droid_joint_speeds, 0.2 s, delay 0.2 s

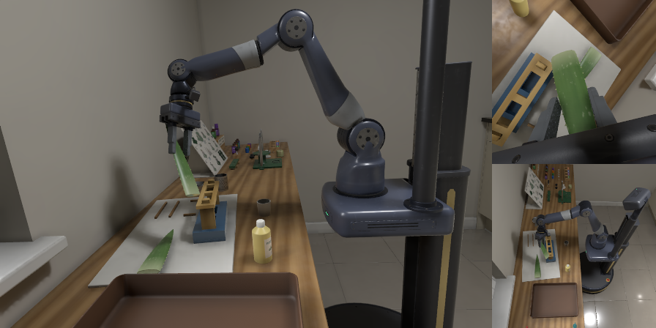R joints -6 36 64 22 75 31, 584 137 1092, 5 37 -93, 49 80 35, 41. Torso joints 522. Base. Camera 311 913 1233, 11 -97 -24, -99 -10 -8

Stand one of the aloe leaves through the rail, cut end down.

[-0.08, -0.37, 0.40, -0.34, -0.30, -0.41, 0.64, 0.000, 0.000, 0.000, 0.00]
